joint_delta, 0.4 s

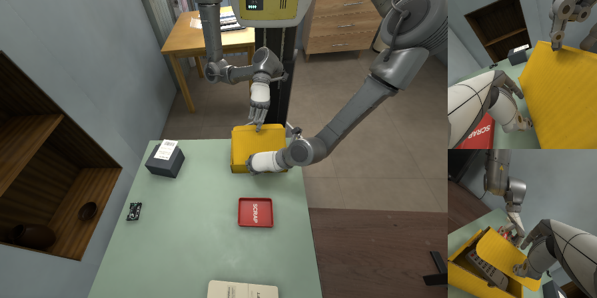R joints 12 4 -64 112 -41 -84 48, 481 53 162, 40 -10 -91, 90 22 37, 23, tips 14 23 134, 16 78 136, 7 47 80, -11 43 71. L joints 77 39 -127 78 20 26 70, 597 84 60, -23 -16 -96, -31 95 -8, 31, tips 13 -18 134, 16 -84 136, 7 -47 80, -11 -44 71. Torso joints 848. Base. Camera 988 182 715, -53 -31 -79, -33 93 -14

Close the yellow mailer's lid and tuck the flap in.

R497508503460491544534479t502518496i502484496m500500497r500500497 L500500500499500501500499t500501500i500500500m500500499r500500500 B500500500
